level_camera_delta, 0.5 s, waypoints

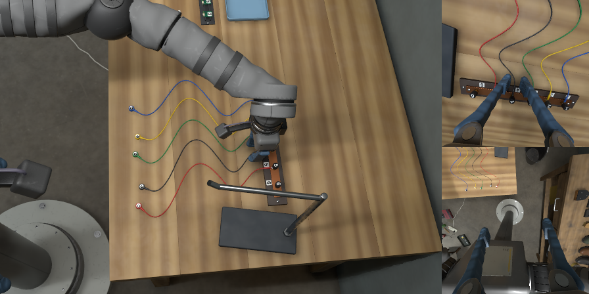R -220 525 115, 0 100 0, 20 0 -98, 124. L 153 1000 404, 0 100 0, -10 0 100, 21. Camera 1022, 7 92 38, 100 -7 0

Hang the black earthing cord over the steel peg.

R500500500 L500501500500500500479
